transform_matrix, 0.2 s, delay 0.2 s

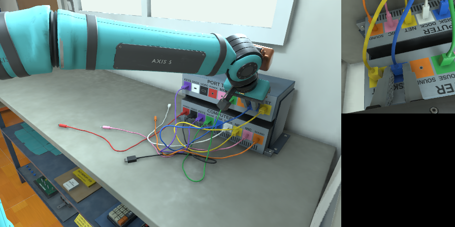R 737 -276 173, 66 0 -75, 0 100 0, 16. Base. Camera 98 -491 465, 68 57 -46, 65 -76 1
matrix: -0.755 0.000 0.656 0.737 0.001 1.000 0.002 -0.276 -0.656 0.003 -0.755 0.173; gripper: 0.016
base: 0.000 0.000 0.000

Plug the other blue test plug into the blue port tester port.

matrix: -0.755 -0.002 0.656 0.736 0.001 1.000 0.003 -0.276 -0.656 0.003 -0.755 0.173; gripper: 0.031
